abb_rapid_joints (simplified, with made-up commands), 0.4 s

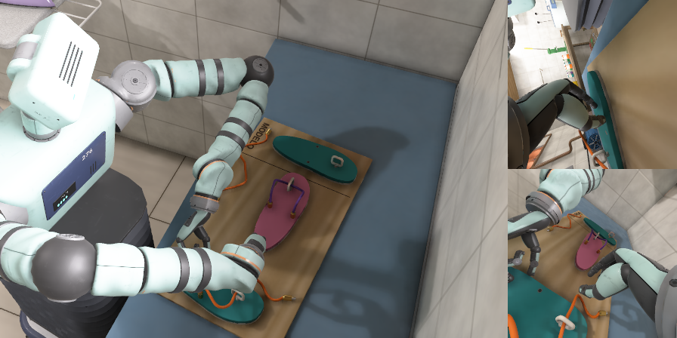R joints 132 33 -125 82 -8 46 101, 516 59 908, -18 4 -98, 5 100 4, 11, tips 13 23 105, 13 56 105, 5 37 62. L joints 73 69 -77 137 53 -25 -31, 409 36 836, 65 -41 -64, 53 84 0, 9, tips 13 -24 104, 13 -55 105, 5 -36 63. Torso joints 152. Base. Camera 768 -414 1874, -29 56 -78, 87 49 3
T_ROB_R: MoveAbsJ [132.2,32.7,-124.9,81.8,-8.5,45.9,100.7], v10, fine, tool0;
T_ROB_R: g_MoveTo 10.8;
T_ROB_R: Set_thumb [12.6,22.9,104.7];
T_ROB_R: Set_index [13.1,55.7,104.6];
T_ROB_R: Set_middle [5.2,36.9,62.2];
T_ROB_L: MoveAbsJ [72.9,68.7,-77.0,136.7,53.1,-24.9,-31.0], v10, fine, tool0;
T_ROB_L: g_MoveTo 9.2;
T_ROB_L: Set_thumb [13.1,-23.7,104.3];
T_ROB_L: Set_index [12.8,-54.6,105.4];
T_ROB_L: Set_middle [5.1,-36.4,62.5];
Set_torso [152.2];
Set_base [0.0,0.0,0.0];

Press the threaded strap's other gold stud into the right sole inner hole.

T_ROB_R: MoveAbsJ [132.8,33.0,-127.6,82.6,-1.6,40.1,112.7], v30, fine, tool0;
T_ROB_R: g_MoveTo 11.1;
T_ROB_R: Set_thumb [12.8,23.0,104.7];
T_ROB_R: Set_index [13.6,55.8,104.4];
T_ROB_R: Set_middle [5.2,36.3,62.6];
T_ROB_L: MoveAbsJ [73.0,68.6,-77.1,136.7,53.1,-24.9,-31.0], v10, fine, tool0;
T_ROB_L: g_MoveTo 9.3;
T_ROB_L: Set_thumb [12.9,-23.7,104.3];
T_ROB_L: Set_index [12.3,-55.4,105.0];
T_ROB_L: Set_middle [5.2,-36.1,62.1];
